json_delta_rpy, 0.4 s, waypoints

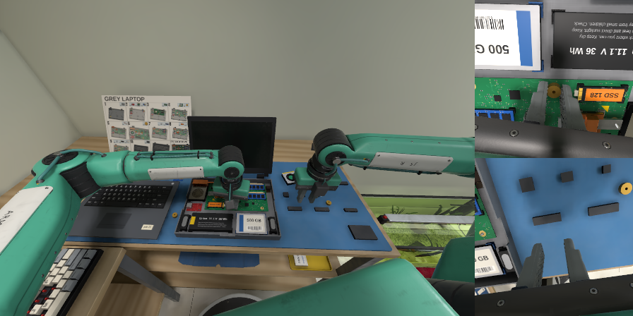R 375 -302 899, 0 0 -100, -25 -97 0, 27. L 447 -74 833, 0 0 -100, 40 92 -1, 17. Base. Camera 137 -21 1336, 73 -17 -66, -23 -97 0

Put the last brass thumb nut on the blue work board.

{"right": {"position": {"x": -0.3, "y": -0.1, "z": -0.4}, "rotation": {"roll": -0.1, "pitch": 0.0, "yaw": 0.1}}, "left": {"position": {"x": 0.1, "y": 0.4, "z": 1.1}, "rotation": {"roll": 0.2, "pitch": 0.0, "yaw": 50.2}, "grip": 0.00}}
